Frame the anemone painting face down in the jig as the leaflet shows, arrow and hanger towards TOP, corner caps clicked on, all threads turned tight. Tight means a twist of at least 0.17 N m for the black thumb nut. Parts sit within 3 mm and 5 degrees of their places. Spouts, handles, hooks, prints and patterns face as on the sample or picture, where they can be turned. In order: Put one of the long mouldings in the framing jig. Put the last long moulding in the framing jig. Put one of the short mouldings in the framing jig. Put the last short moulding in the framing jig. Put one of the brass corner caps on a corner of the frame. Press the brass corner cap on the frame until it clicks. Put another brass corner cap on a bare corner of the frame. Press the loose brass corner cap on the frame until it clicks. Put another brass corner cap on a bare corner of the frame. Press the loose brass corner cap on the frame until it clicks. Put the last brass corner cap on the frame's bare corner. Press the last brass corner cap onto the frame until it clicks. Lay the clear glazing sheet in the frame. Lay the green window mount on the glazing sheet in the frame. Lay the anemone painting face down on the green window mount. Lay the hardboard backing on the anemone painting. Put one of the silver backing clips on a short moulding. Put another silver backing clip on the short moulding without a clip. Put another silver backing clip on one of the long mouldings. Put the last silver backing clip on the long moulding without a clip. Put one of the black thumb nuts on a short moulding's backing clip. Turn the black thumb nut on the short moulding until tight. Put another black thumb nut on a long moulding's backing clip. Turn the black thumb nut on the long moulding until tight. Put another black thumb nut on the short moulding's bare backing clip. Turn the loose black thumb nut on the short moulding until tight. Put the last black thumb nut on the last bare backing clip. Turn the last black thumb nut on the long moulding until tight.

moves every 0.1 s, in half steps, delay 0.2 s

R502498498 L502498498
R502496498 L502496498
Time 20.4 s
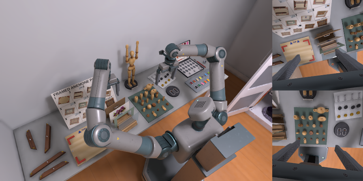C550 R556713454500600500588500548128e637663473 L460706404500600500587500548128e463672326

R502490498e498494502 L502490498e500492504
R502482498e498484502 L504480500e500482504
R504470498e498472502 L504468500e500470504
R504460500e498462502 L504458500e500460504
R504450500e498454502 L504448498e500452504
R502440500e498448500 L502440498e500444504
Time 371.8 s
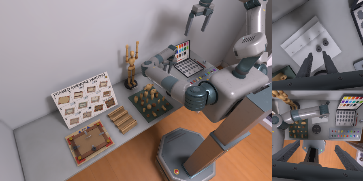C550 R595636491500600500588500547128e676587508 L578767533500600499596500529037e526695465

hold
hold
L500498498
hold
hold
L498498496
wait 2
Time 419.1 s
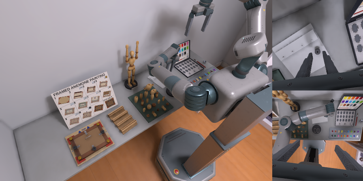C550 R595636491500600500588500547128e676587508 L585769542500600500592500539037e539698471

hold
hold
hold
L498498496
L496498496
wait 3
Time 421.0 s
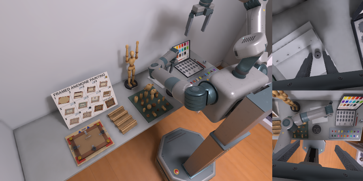C550 R595636491500600499588500547128e676587508 L585779542500600500592500539037e540703470

hold
hold
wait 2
L500474498e496482506
L498446496500498500500
L487414487500490500500
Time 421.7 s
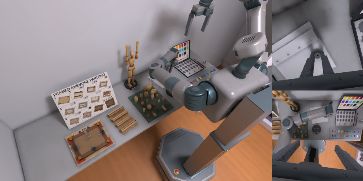C550 R595636491500600499588500547128e676587508 L585779542500600500592500539022e540703470

L472396472500480500500
L453386454500468500500
L440386441500458500500
L431394431498452498500e411462459
L423406424498448500500e409466451
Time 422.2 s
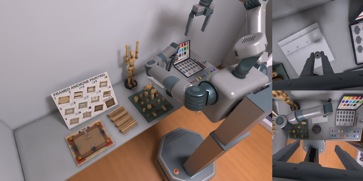C550 R595636491500600499588500547128e676587508 L581762538499600501587500549022e533696469

L418422418498448500500e408474443
L412438413498448500500e407482433
L407458407498448500500e406490423
L401472404498448500500e400478412
L397486398498446500500e401476404
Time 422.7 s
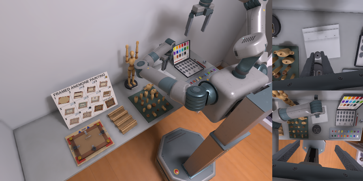C550 R595636491500600499588500547128e676587508 L566746523500600501566500575022e515690459

L396492396498446500500
L396496394498446500500
L396498396498448500500
L396498396498448500500
L396498396498448500500
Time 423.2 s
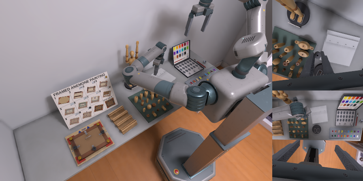C550 R595636491500600499588500547128e676587508 L545743504500600501535500594022e496687439

L396498396500448500500
L396498396500448500500e444488367
L396498396500448500500
L396498396498448500500
L396498396498448500500
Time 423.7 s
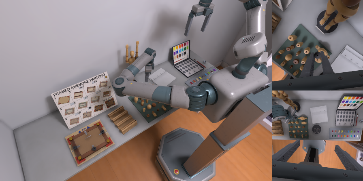C550 R594636491500600499588500547128e676587508 L525743483500600501500499600022e482687414

L395498398498448500500
L397498398500448500500
L397498398500448502500
L396498396500448502500
L396498396500448502500
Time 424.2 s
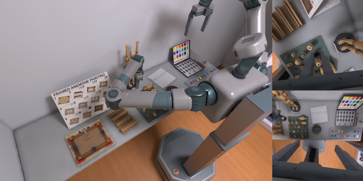C550 R594636491500600500588500547128e676587508 L504744463501600500466500594022e476683386

L396496396498448502500
L398496396498448502500
L397496398500448502500
L395498398500448500500
L395498398500448500500
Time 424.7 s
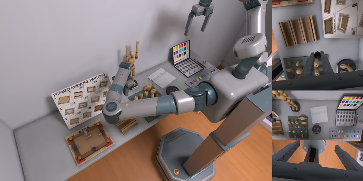C550 R594636491500600500588500547128e676587508 L484743443500600500435500576022e476677361

L396496396500448500500
L396496396500448502500
L396496396500446502500
L395496398500446502500
L395496398500448502500
